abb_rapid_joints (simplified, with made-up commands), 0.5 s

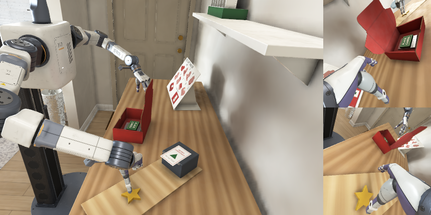R joints 70 71 -98 83 131 -55 -107, 484 -390 889, 17 1 -99, -5 100 1, 96, tips 11 -16 121, 22 113 121, 4 115 124, -10 43 56, -22 42 51. L joints 38 79 -62 116 84 -27 -21, 468 277 946, 15 -10 -98, -65 74 -17, 96, tips 15 12 122, 23 -106 124, 6 -107 126, -10 -40 66, -21 -39 60. Torso joints 777. Camera 574 -954 1485, 2 89 -46, 100 1 6
T_ROB_R: MoveAbsJ [70.1,71.0,-98.0,82.7,131.1,-55.0,-106.8], v10, fine, tool0;
T_ROB_R: g_MoveTo 96.0;
T_ROB_R: Set_thumb [11.2,-16.2,121.2];
T_ROB_R: Set_index [21.9,113.1,121.1];
T_ROB_R: Set_middle [4.1,114.9,124.0];
T_ROB_R: Set_ring [-10.1,42.6,56.0];
T_ROB_R: Set_little [-21.7,41.6,50.7];
T_ROB_L: MoveAbsJ [38.2,78.7,-62.0,116.0,84.3,-27.4,-21.3], v10, fine, tool0;
T_ROB_L: g_MoveTo 96.0;
T_ROB_L: Set_thumb [15.1,12.4,122.5];
T_ROB_L: Set_index [23.4,-106.3,124.1];
T_ROB_L: Set_middle [5.8,-106.7,125.8];
T_ROB_L: Set_ring [-9.8,-40.0,65.8];
T_ROB_L: Set_little [-21.4,-39.0,60.1];
Set_torso [777.4];

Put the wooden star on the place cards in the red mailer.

T_ROB_R: MoveAbsJ [70.3,67.0,-98.3,71.0,134.4,-62.3,-116.2], v100, fine, tool0;
T_ROB_R: Set_thumb [11.2,-16.3,121.3];
T_ROB_R: Set_index [21.8,112.3,121.5];
T_ROB_R: Set_middle [4.2,114.3,123.9];
T_ROB_R: Set_ring [-10.5,42.1,55.9];
T_ROB_R: Set_little [-21.3,41.6,50.5];
T_ROB_L: MoveAbsJ [38.3,78.6,-62.0,115.9,84.5,-27.5,-21.3], v10, fine, tool0;
T_ROB_L: g_MoveTo 95.6;
T_ROB_L: Set_thumb [15.0,12.4,122.5];
T_ROB_L: Set_index [23.4,-106.3,123.7];
T_ROB_L: Set_middle [5.8,-106.7,125.9];
T_ROB_L: Set_ring [-9.9,-40.0,65.6];
T_ROB_L: Set_little [-21.1,-39.1,59.3];
Set_torso [776.5];
